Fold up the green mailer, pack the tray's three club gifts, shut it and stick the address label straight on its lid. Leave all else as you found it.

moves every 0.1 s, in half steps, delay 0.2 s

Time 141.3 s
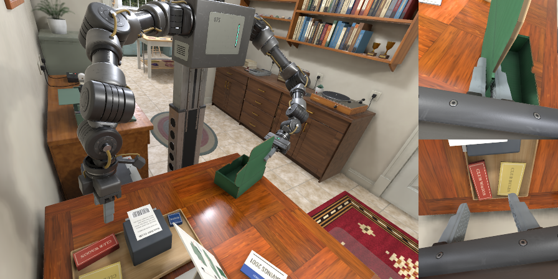C530 R448618346493600494566500425059e438519402 L579632442438550440431500572008e633567539

R456500512502506499500 L475502482500506500500 B500500509
R464500510500504500500 L479502486 B500500506
R472500508500504500500 L483502489500504500500 B500500503
R478500505500504500500 L487502493500504500500
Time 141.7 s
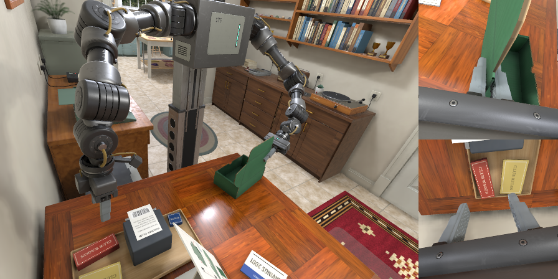C530 R445618347493600495565500424059e435518402 L579632441437550441431500573008e630567538

R482500505 L490502494
R490500503 L493502495
R494500501 L494502497
L496502497502502499500
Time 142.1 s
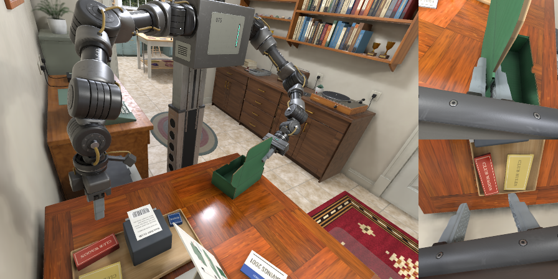C530 R441618348493600494564500423059e431518404 L576632439436550442433500574008e629567536

R500500500500502500500
hold
L500502500500500500500
hold
